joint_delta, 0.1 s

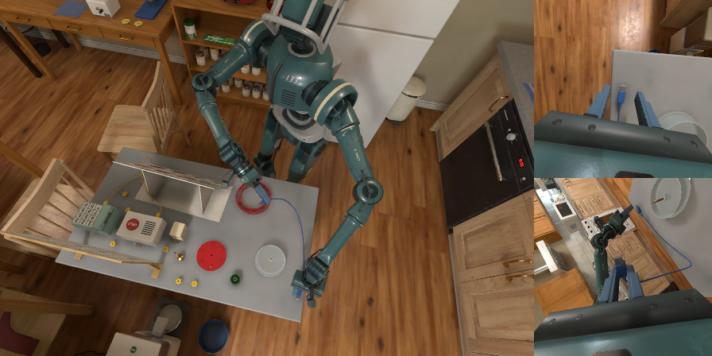R joints 83 -7 -95 71 -59 27 57, 414 299 297, -9 88 -46, -8 -47 -88, 15. L joints 46 67 -66 58 -102 48 23, 484 615 61, 30 16 -94, 50 -86 1, 44. Torso joints 489. Base. Camera 674 579 1151, -32 -36 -88, -78 62 4

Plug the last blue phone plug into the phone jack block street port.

R499500501499500501499485 L499495499493499496499500 B500500500
